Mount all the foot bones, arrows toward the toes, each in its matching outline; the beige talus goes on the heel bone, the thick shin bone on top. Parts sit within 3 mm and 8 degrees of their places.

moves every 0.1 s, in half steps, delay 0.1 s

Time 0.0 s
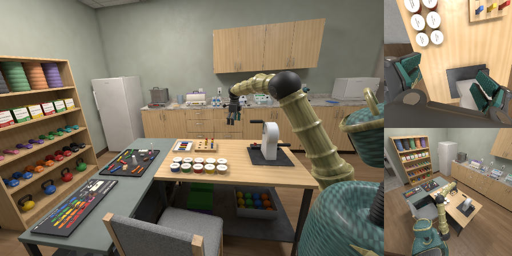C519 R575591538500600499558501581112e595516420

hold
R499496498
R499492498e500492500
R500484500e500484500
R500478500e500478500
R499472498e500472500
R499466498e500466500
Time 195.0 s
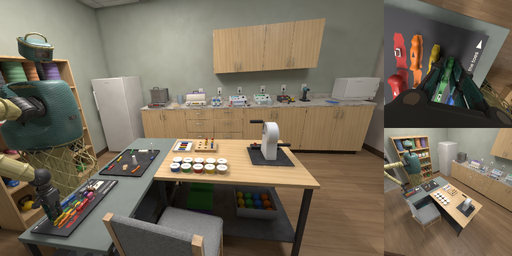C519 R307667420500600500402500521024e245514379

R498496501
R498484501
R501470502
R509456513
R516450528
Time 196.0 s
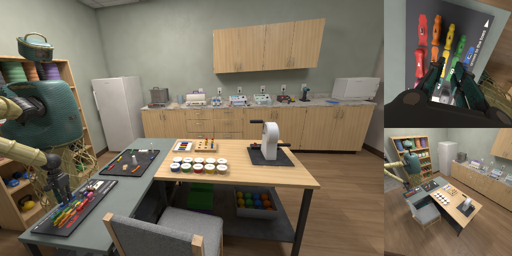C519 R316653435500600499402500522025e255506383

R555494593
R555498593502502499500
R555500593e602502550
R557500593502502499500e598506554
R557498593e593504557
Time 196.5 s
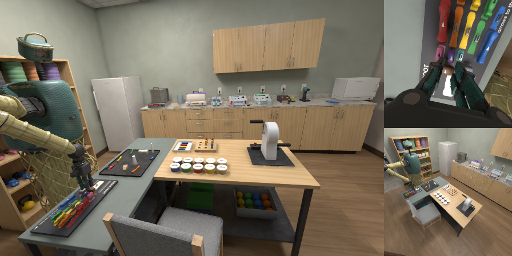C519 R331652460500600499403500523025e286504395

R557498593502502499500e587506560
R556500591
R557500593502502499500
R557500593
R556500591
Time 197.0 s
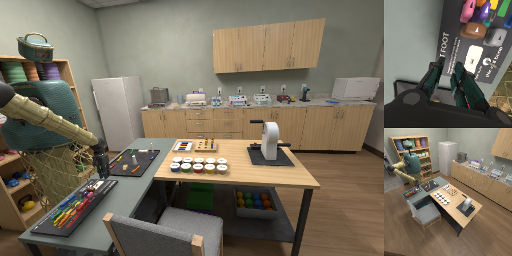C519 R347652485499600500403500525025e311505413

R554498592502502499500
R556498591
R556500591501502497500e557518570
R556500591e552518570
R554500592500502500500e550516574
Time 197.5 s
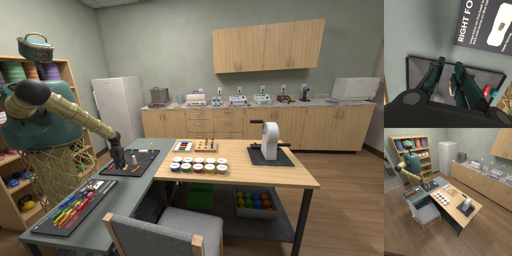C519 R363652510500600500404500527025e330508433

R556498591e546516575
R556498591502502499500e542520571
R556500591e538524568
R553502590501502497500
R553504590
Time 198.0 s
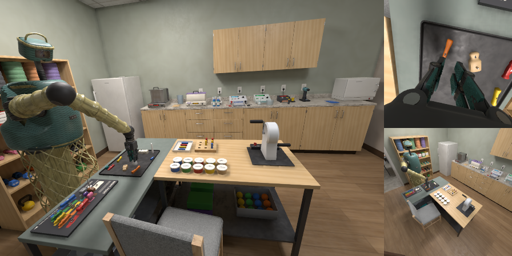C519 R379652535499600500404499528025e343514454

R556504591
R555510589500502500500
R553516585
R547526577501502497500
R537532562
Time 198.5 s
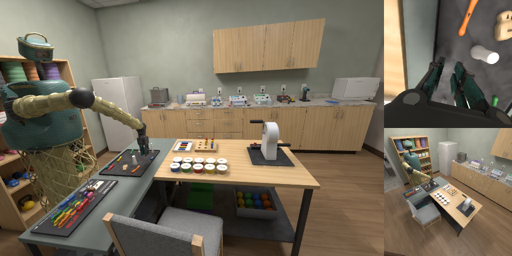C519 R394654560499600500405499530025e352523476

R524530540
R511526519
R505520506
R501514502
hold
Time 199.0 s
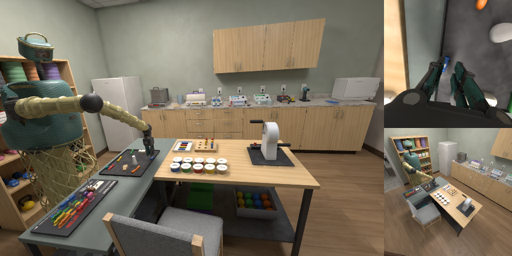C519 R400662570500600500405500530025e354532486

hold
R500500500
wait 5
R500500500
R502504499
R504506498
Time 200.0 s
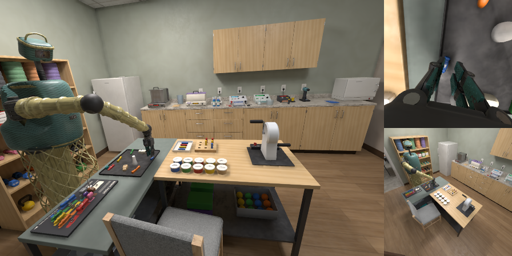C519 R400663570500600500405500530025e354532486

R504506500
R504506500
R504506500
R504508498
R502510499
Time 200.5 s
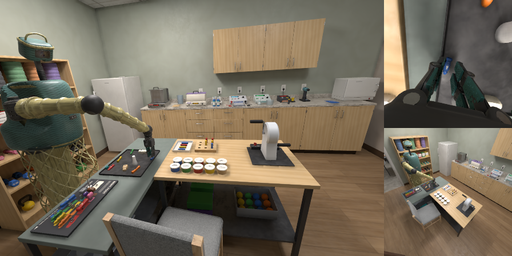C519 R402664570500600500405500530025e354534487

R500510500
R500510500
R500510500
R500510500
R500510500
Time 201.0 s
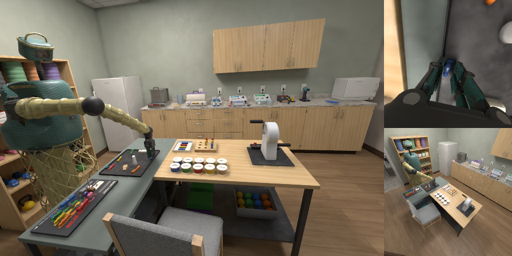C519 R402667570500600500405500530025e355536487

R500508500
R500506500
R500504500
R498506501
R498508501
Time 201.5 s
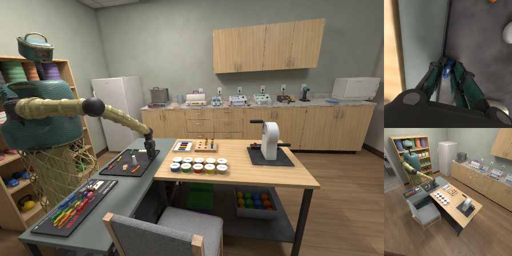C519 R402669570501600500405501530024e355537488

R500500500
hold
hold
hold
hold
hold
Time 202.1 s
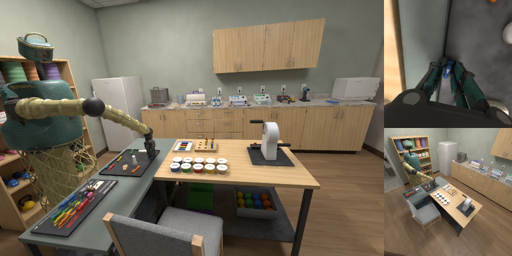C519 R402669570501600500405501530025e355537488

R498500501500500500488
hold
hold
R500500500501500502497
hold
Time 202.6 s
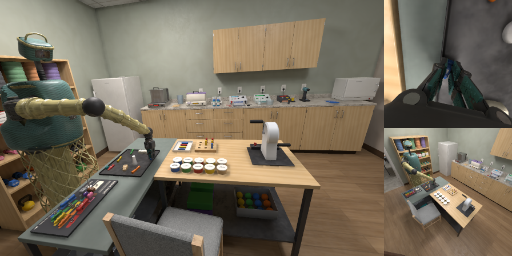C519 R402669570500600500405500530014e355537488

hold
R496500500
R487498502
R482498504
R482498504
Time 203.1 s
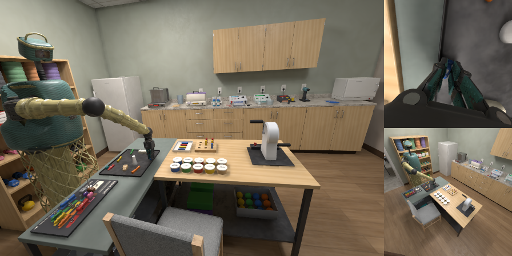C519 R400669570500600500405500530014e355537487

R486500503
R487500502
R492500502500500500513
R498500501
hold
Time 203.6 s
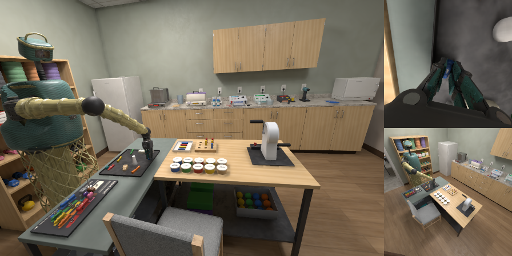C519 R397669571500600500405500530023e355536487

hold
R500500504
R502498508
R503496512
R503496510
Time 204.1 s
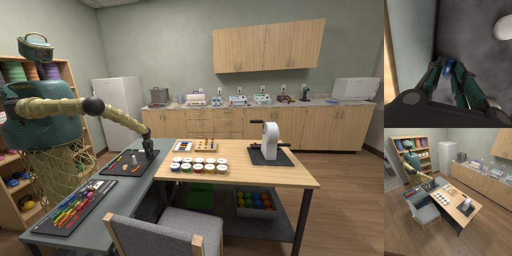C519 R397669572500600500405500530027e355536488

R501498506
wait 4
R500500500
hold
hold
R500506500500502500500
R500512500500504500500
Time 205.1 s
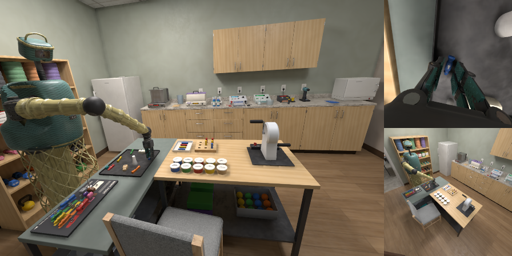C519 R398668573500600500405500530027e355536489

R500514500
R500510500
R500506500
hold
hold
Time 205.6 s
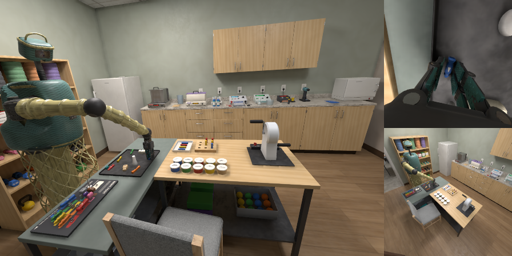C519 R398671573500600500405500532027e355538489

R498500501500500500473
hold
hold
hold
R500498500
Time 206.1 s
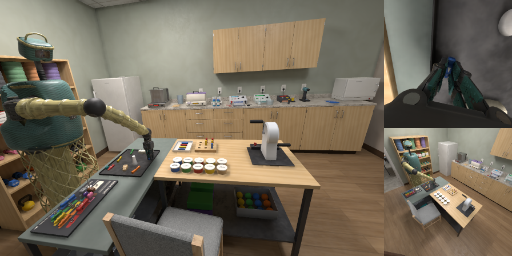C519 R398671573500600500405500532014e355538489

R500488500
R500478500
R500468500
R500466500
R500472500
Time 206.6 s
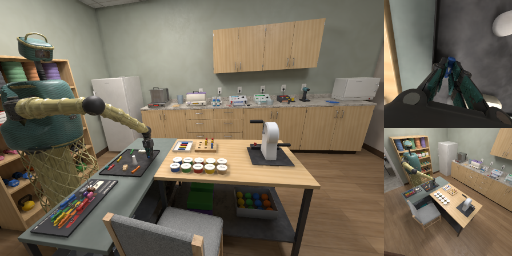C519 R398666573500600500405500532014e355535488

R500482500
R500490500
hold
hold
hold
R499482498500502500500
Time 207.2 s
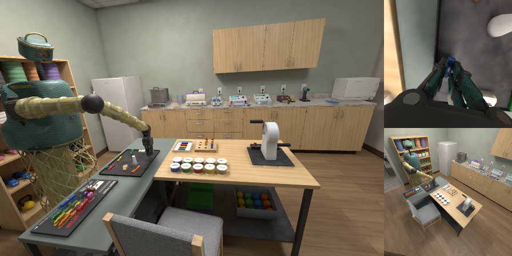C519 R398663573500600500405500532014e355532487

R495462494500504500500
R486444480500512500500
R475440463500522500500
R468448449500530500500
R459464440498536501500
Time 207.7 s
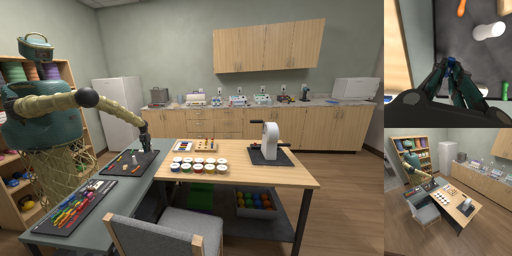C519 R394650567501600500410501544014e353522481

R458478436499538503500
R457488434501538502500
R457494434501538502500
R458498434498538501500e480466459
R459500435498538501500
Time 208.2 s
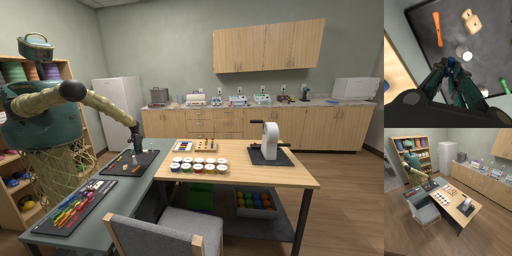C519 R382646549501600501431500573014e347511466

R458500438498538501500
R458500436501538502500
R457500434501538502500
R458500436500538500500
R458500438498538501500
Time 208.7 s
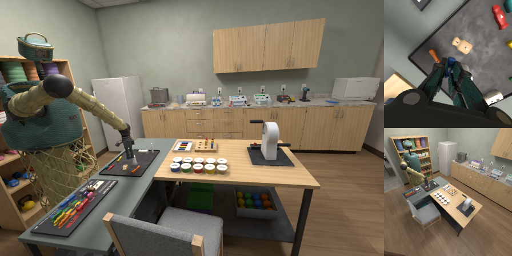C519 R370646531500600501462499593014e340504453

R458498438498538501500
R458500436500536500500
R457500434500536500500
R457500434498538501500
R458500438498538501500
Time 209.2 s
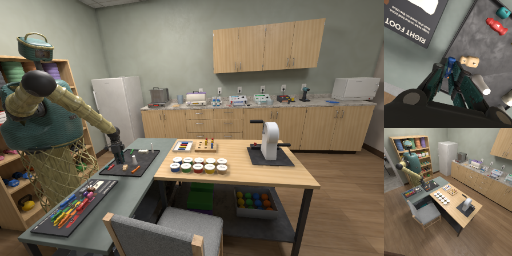C519 R358646514501600500498500600014e331499439

R458500438501538502500
R458500436501538502500
R458500436500538500500
R458500436498538501500
R458498438498538501500
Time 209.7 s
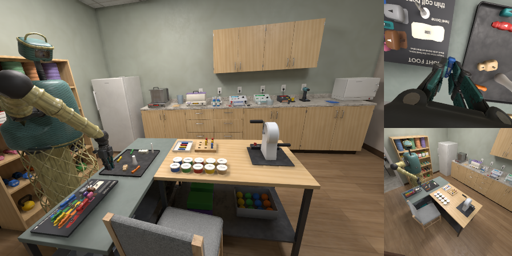C519 R346646496500600501534499594014e319498423

R458500438498536501500
R458500436500536500500
R459500435500538500500
R457500434498538501500
R458500436498538501500
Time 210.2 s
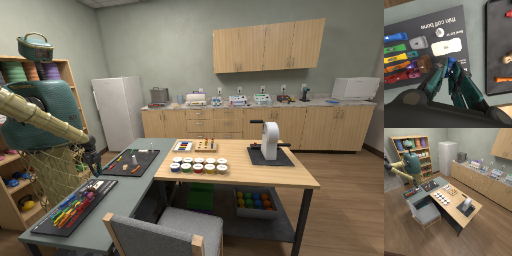C519 R334646478500600501565499576014e301499406

R457500439500538500500
R458500438498538501500
R458498436498538501500
R459498435498538501500
R458500436498536501500
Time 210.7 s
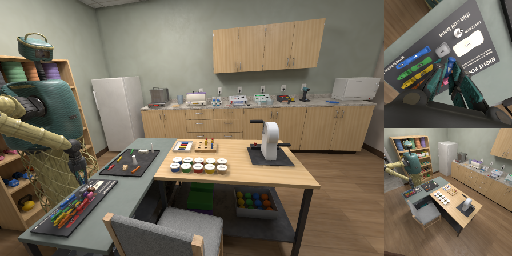C519 R322646461500600501588499547014e277503391

R458500436498536501500
R458500438498538501500e380540456
R462500441498536501500e388544466
R465502446498532501500e399540476
R468506449498530501500e414526484
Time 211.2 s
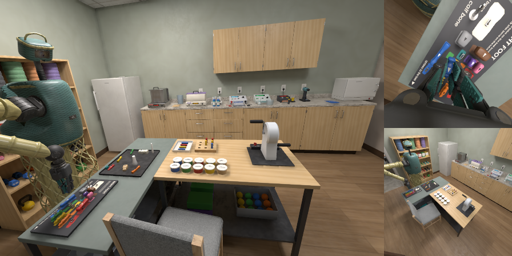C519 R311646444500600501599500514014e245513379

R469512451498528501500e449494496
R467516451498528501500e487454506
R466530448498530501500e504454509
R466544448498532501500e495490503
R473550460498524501500
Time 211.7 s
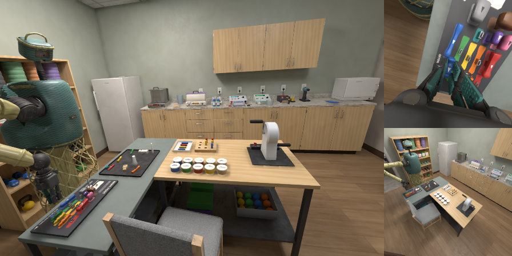C519 R301652430500600500599500485014e233510378

R484548477500512500500
R496536491500504500500
R500522500
hold
R499500503
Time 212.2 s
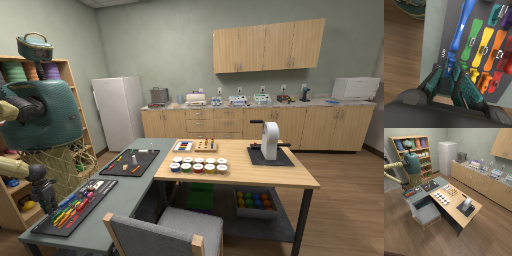C519 R298663425500600501597501476014e229519377

hold
hold
R500500500500502500500
R500500500
hold
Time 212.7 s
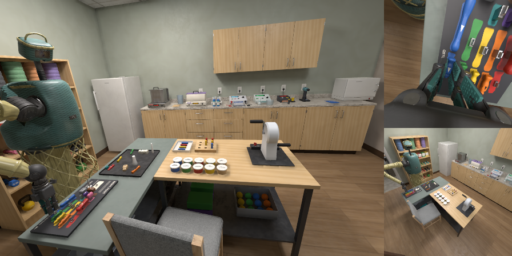C519 R298663425500600500597500476014e228520376

hold
hold
hold
hold
hold
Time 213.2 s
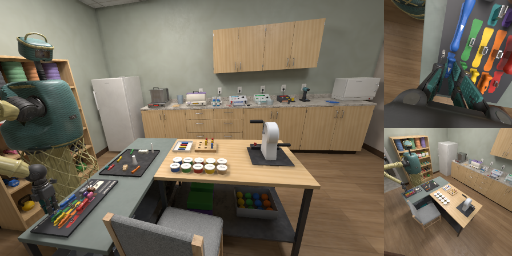C519 R298662425500600500597500476014e228520376

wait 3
R501498502
hold
hold
R499500503
R502502504
R502504504
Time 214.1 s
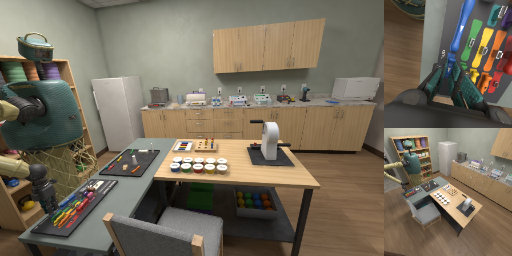C519 R298663425500600500597500476014e228520376

R502506504
R501506502
R499506503
R499506503
R500504500
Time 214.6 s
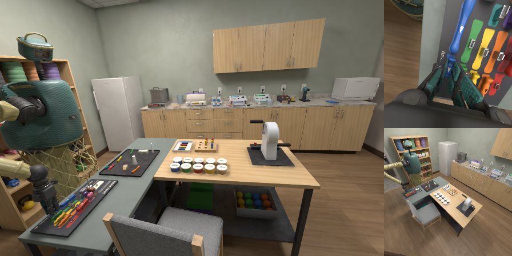C519 R299664426500600500597500476014e227523376

R500504500
R501506502
R501506502e490518498
R500498500
R501498502
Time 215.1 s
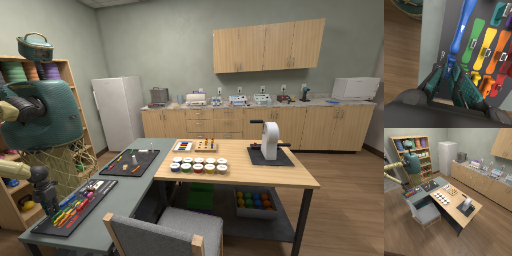C519 R299665426500600500597500476014e226526376

hold
hold
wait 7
R500500500
hold
hold
